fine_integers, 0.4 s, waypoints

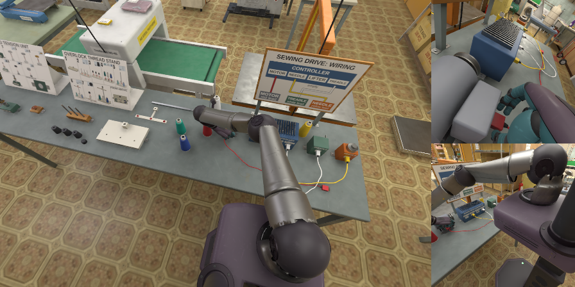R 587 251 64, 18 -2 -98, -5 -100 1, 33, tips 14 23 124, 24 71 126, 6 71 125, -10 41 61, -21 40 56. Base. Camera 9 172 952, 49 12 -86, 23 -97 0
58686,25087,6395,31137,-821,2867,3251,1419,2323,12397,2400,7077,12551,613,7070,12522,-993,4136,6137,-2140,3964,5557,0,0,0

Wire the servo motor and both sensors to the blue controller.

55305,18751,9498,30847,-3568,2825,3755,1496,2092,12396,2401,7255,12551,612,7316,12519,-987,4049,6570,-2141,3864,5957,3,-18,1
